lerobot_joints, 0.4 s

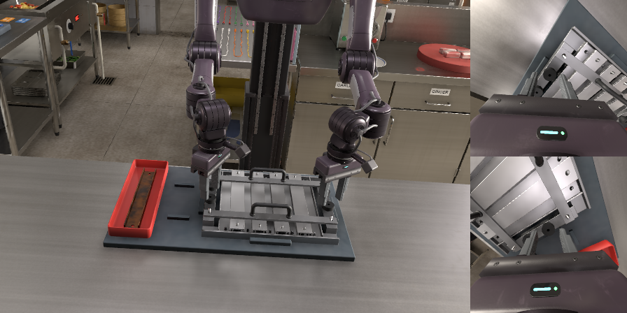R joints 16 -2 -2 76 -24 -92 -37, 528 -169 84, 0 0 -100, 89 -45 0, 44. L joints 22 0 -4 67 -59 -88 93, 527 138 81, 0 0 -100, 49 -87 0, 44. Torso joints 905. Base. Camera 1433 -131 739, -85 2 -52, -2 100 7
{"right_j1.pos": 15.9, "right_j2.pos": -1.7, "right_j3.pos": -2.1, "right_j4.pos": 76.0, "right_j5.pos": -23.8, "right_j6.pos": -92.1, "right_j7.pos": -37.2, "right_grip.pos": 40, "left_j1.pos": 22.4, "left_j2.pos": -0.1, "left_j3.pos": -3.9, "left_j4.pos": 67.4, "left_j5.pos": -59.5, "left_j6.pos": -88.4, "left_j7.pos": 92.5, "left_grip.pos": 40, "t1.pos": 904.6, "forward.pos": 0.0, "left.pos": 0.0, "turn_left.pos": 0.0}

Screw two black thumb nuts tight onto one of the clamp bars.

{"right_j1.pos": 16.1, "right_j2.pos": -1.3, "right_j3.pos": -2.5, "right_j4.pos": 75.2, "right_j5.pos": -23.6, "right_j6.pos": -91.3, "right_j7.pos": -37.0, "right_grip.pos": 40, "left_j1.pos": 22.7, "left_j2.pos": -0.1, "left_j3.pos": -4.2, "left_j4.pos": 66.8, "left_j5.pos": -59.4, "left_j6.pos": -88.3, "left_j7.pos": 92.2, "left_grip.pos": 40, "t1.pos": 904.6, "forward.pos": -0.1, "left.pos": -0.1, "turn_left.pos": 0.0}
